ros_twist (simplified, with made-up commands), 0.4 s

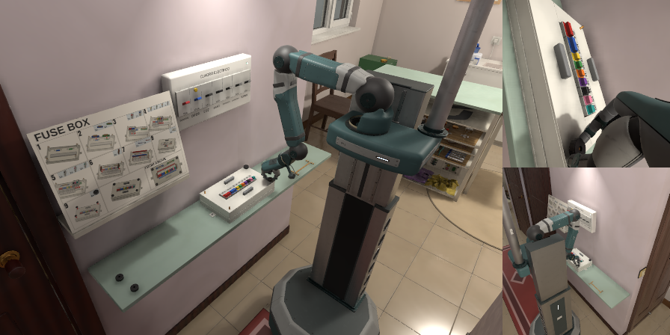R 56 -371 80, -30 -17 -94, 46 -89 2, 8, tips 15 29 124, 15 62 125, 7 43 71. Base. Camera 1018 339 936, -63 -54 -56, -66 75 3

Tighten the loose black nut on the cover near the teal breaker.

twist: {linear: {x: 0.000, y: 0.000, z: 0.000}, angular: {x: 0.01, y: 0.01, z: -0.01}}
gripper: {position: 0.000}
thumb: {thumb_x: -0.001, thumb_y: 0.004, thumb_z: -0.001}
index: {index_x: -0.001, index_y: -0.002, index_z: -0.001}
middle: {middle_x: 0.000, middle_y: 0.000, middle_z: -0.007}
cmd_vel: {linear: {x: 0.000, y: 0.000}, angular: {z: 0.000}}
